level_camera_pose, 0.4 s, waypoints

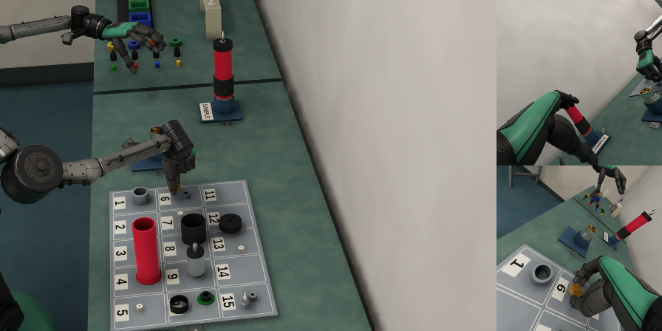R -179 1146 1553, 0 100 0, -8 0 100, 23, tips 15 27 124, 24 63 125, 7 65 125, -10 41 57, -22 41 52. L -278 1030 1956, 64 70 -32, -63 71 31, 96, tips 15 12 123, 21 -106 124, 4 -106 125, -12 -107 122, -28 -104 102. Base. Camera 1184, 0 58 82, 100 0 0
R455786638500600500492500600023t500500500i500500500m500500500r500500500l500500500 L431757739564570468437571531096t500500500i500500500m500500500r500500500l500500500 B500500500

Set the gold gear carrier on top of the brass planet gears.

R450774656500600500491500600007t501511498i499494498m500496498r499502499l500501500
